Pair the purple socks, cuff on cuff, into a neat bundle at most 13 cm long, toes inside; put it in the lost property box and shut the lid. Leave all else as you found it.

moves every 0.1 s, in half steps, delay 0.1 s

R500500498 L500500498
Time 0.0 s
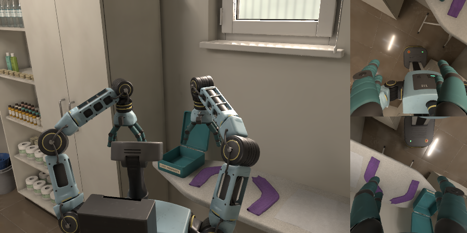C519 R523628536500600500402500521112t519434631i519566631m481566631r481434631e548611474 L450629536500600500598500480112t519566631i519434631m481434631r481566631e392612503

R500496498 L500496498
R500490498e500490502 L500490498e500490502
R500478498e500478500 L500478498e500478500
R500464498e500464500 L500466496e498464500
R500452496e500454500 L500452496e500454500
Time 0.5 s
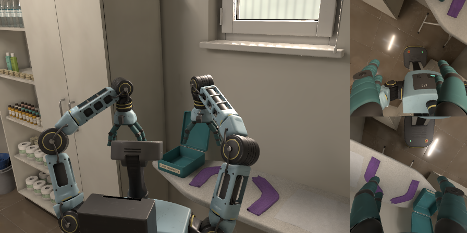C519 R523627536500600500402500521112t519434631i519566631m481566631r481434631e548610474 L450628536500600500598500480112t519566631i519434631m481434631r481566631e393611503

R500440496e498448502 L500440496e502448502
R500432498e488442503 L500430498e508442499
R500434498e492442505 L500434498e506442501
R498438498e496442502 L500438498e502442502
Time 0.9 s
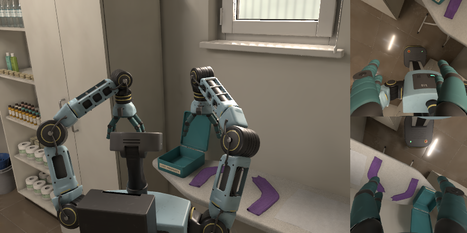C519 R523618536500600500402500521112t519434631i519566631m481566631r481434631e547602474 L450619536500600500598500480112t519566631i519434631m481434631r481566631e393603503

R498440498e496442500 L500440498e502442498
R500442498e500444502 L500442498e500444502
R500442498e500444502 L500442498e500442500
R500442496e500442500 L500442498e500442500
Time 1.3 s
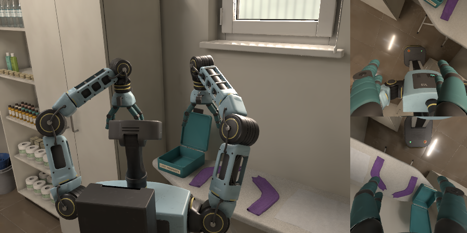C519 R523608536500600500402500520112t519434631i519566631m481566631r481434631e546593474 L450609536500600500598500480112t519566631i519434631m481434631r481566631e394593503

R500440498e496442500 L500440498e502442498
R500442498e500444502 L500442498e500444502
R500442498e500444502 L498442498e500444502
R500442496e500442500 L498442498e500444500
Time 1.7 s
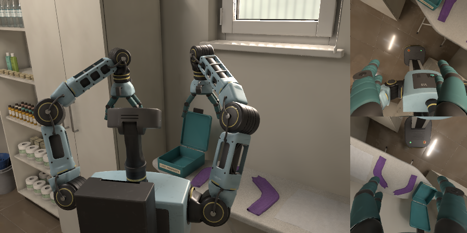C519 R523599536500600500402500520112t519434631i519566631m481566631r481434631e546583474 L450600536500600500598500480112t519566631i519434631m481434631r481566631e394584503

R500442498e498442500 L500442498e502442500
R500442496e498442500 L500442496e502442500
R500442496e500444502 L500444496e500444502
R500444496e504446504 L500446496e498446504
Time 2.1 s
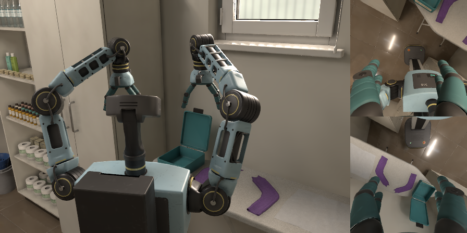C519 R523590536500600500402500521112t519434631i519566631m481566631r481434631e546574474 L450590536500600500598500480112t519566631i519434631m481434631r481566631e394575503

R500444498e504446504 L500444498e498446504
R500444498e502444504 L500442498e500444502
R500442498e498442502 L500442498e500442500
R500442498e500444502 L500442496e500444502
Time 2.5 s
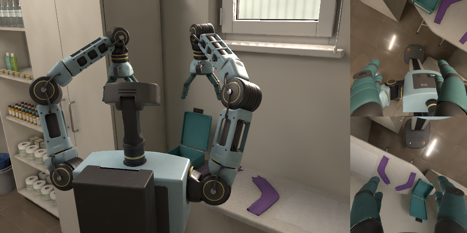C519 R523581536500600500402500521112t519434631i519566631m481566631r481434631e547565474 L450582536500600500598500480112t519566631i519434631m481434631r481566631e393566503

R498448496e504444502 L500448496e496444502
R498456496e508448499 L500456496e492448503
R500470498e508460499 L500470498e494460501
R500482498 L500482498
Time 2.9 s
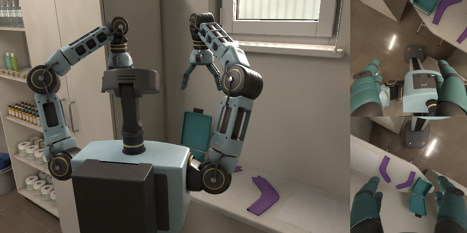C519 R523573536500600500402500521112t519434631i519566631m481566631r481434631e547556474 L450573536500600500598500480112t519566631i519434631m481434631r481566631e393557503

hold
hold
hold
hold
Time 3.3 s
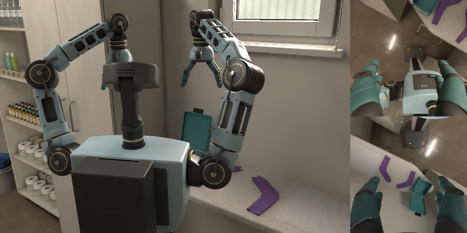C519 R523571536500600500402500521112t519434631i519566631m481566631r481434631e548553474 L450571536500600500598500480112t519566631i519434631m481434631r481566631e392554503

B502502499
B507509496
B514519492
B522529487
B528537483
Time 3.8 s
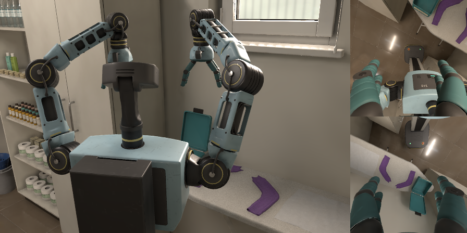C519 R522570537499600500402499522112t519434631i519566631m481566631r481434631e545553477 L450571538500600500598500479112t519566631i519434631m481434631r481566631e390554507

B534544480
B538549478
B540552477
B540552476
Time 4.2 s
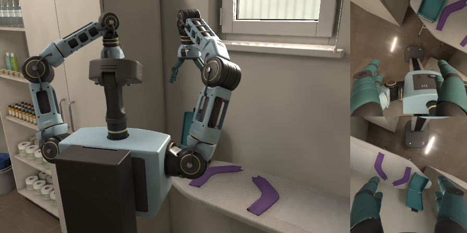C519 R511570552500600500404500527112t519434631i519566631m481566631r481434631e532553490 L438571558500600500596500473112t519566631i519434631m481434631r481566631e379554529

L499498496 B540551477
B538548478
B533543481
B528536483
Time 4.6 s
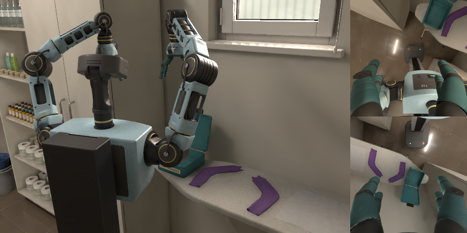C519 R500570570500600500406500534112t519434631i519566631m481566631r481434631e517553506 L428571581500600500594500467112t519566631i519434631m481434631r481566631e367554555

B521528487
B514519491
B507509496
hold
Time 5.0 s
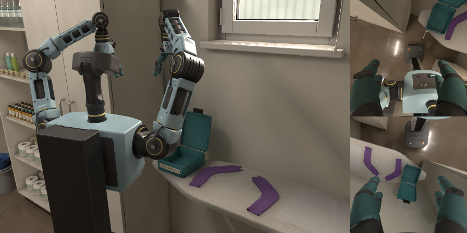C519 R494571582500600500407500537112t519434631i519566631m481566631r481434631e509553515 L423571595500600499593500463112t519566631i519434631m481434631r481566631e361554571

hold
hold
hold
hold
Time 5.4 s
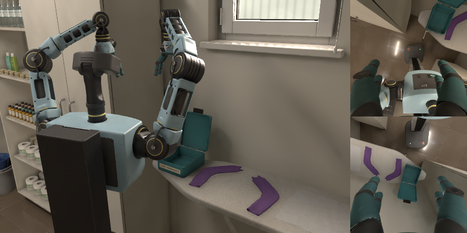C519 R495570580500600500407500537112t519434631i519566631m481566631r481434631e509553516 L424571594500600500593500463112t519566631i519434631m481434631r481566631e361554572

E495502
E475511
E444525
E409540
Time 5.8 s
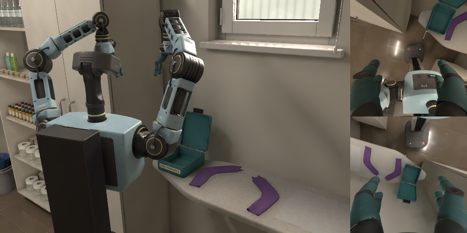C519 R495570581500600500407500537112t519434631i519566631m481566631r481434631e509553516 L423571595500600500593500463112t519566631i519434631m481434631r481566631e361554572

E382552
E367558
E368558
E385551
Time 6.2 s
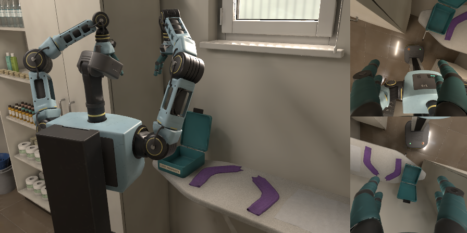C519 R495570581500600500407500537112t519434631i519566631m481566631r481434631e509553516 L423571595500600500593500463112t519566631i519434631m481434631r481566631e361554572

E415537
hold
hold
hold
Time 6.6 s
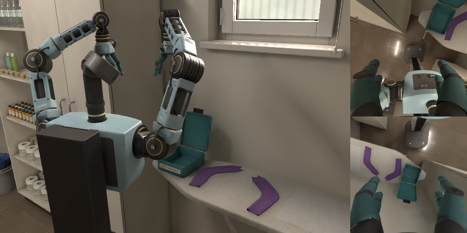C519 R495570581500600500407500537112t519434631i519566631m481566631r481434631e509553516 L423571595500600500593500463112t519566631i519434631m481434631r481566631e361554572

hold
hold
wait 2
R502510496500482500500t500509500i500491500m500491500r500509500e520510504
R505522493500464500500t500512500i500488500m500488500r500512500e538518503
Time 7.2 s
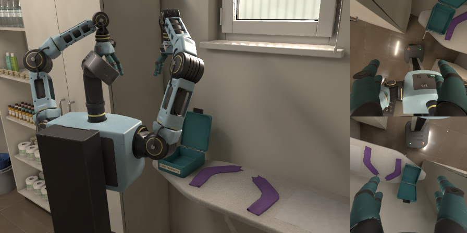C519 R495570581500600500407500537112t519434631i519566631m481566631r481434631e509553516 L423571595500600500593500463112t519566631i519434631m481434631r481566631e361554572

R509538493500438500500t500511500i500489500m500489500r500511500e560530506
R513548490500420500500t500511499i500490499m500490499r500510499e568534502
R515554489500408500500t500511500i500489500m500489500r500511500e567538500
R515558489500404500500t500511500i500489500m500489500r500511500e560538497
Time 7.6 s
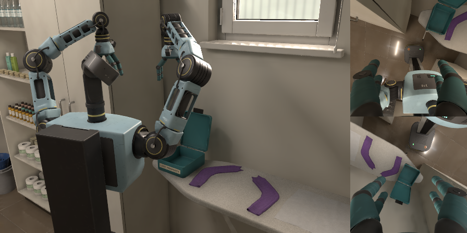C519 R496575581500600500401500511089t519448631i519553631m481553631r481447631e516557516 L423571595500600500593500463112t519566631i519434631m481434631r481566631e361554572

R515558489500402500500t500512500i500488500m500488500r500512500e555538497
R515558491500402500500t500512500i500489500m500489500r500511500e550536495
R515558491500400500500t500512500i500489500m500489500r500511500e544534492
R515560491500400500500t500505500i500489500m500489500r500511500e542534492
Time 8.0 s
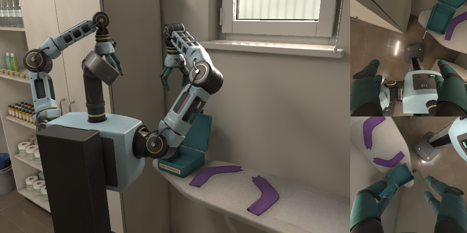C519 R499585579500600500409500458060t519463631i519540631m481540631r481460631e526563516 L423571595500600500593500463112t519566631i519434631m481434631r481566631e361554572

R515560489500400500500t500504500i500495500m500495500r500505500
R515560489500400500500t500501500i500499500m500499500r500501500
R514558488500400500500t500506499i500493499m500493499r500507499
R515558491500400500500t500501500i500499500m500499500r500501500
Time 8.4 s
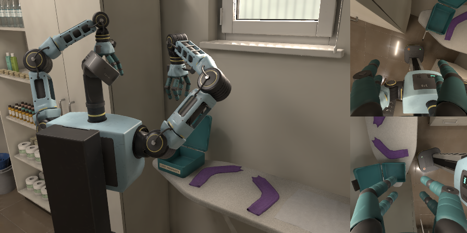C519 R501595578500600500445500417046t519470631i519532631m481532631r481468631e533569514 L423571595500600500593500463112t519566631i519434631m481434631r481566631e361554572

R515560491500400500500t500505499i500492498m500492498r500508498e535542495
R515560491500400500500t500499500i500501500m500501500r500499500e533540494
R514560488500400500500i500501500m500501500r500499500e531540493
R514558488500402500500e530542495
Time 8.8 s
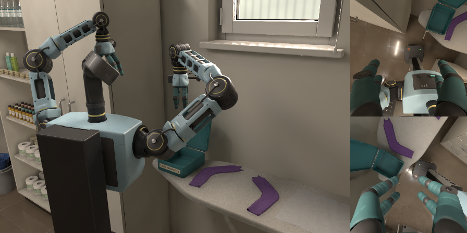C519 R504605577500600500497500400037t519474631i519527630m481527630r481473630e539576514 L423571595500600500593500463112t519566631i519434631m481434631r481566631e361554572

R514558488500402500500e528544494
R515558491500400500500t500499500e525542493
R515560491500400500500e523542492
R515560491500400500500e523542492
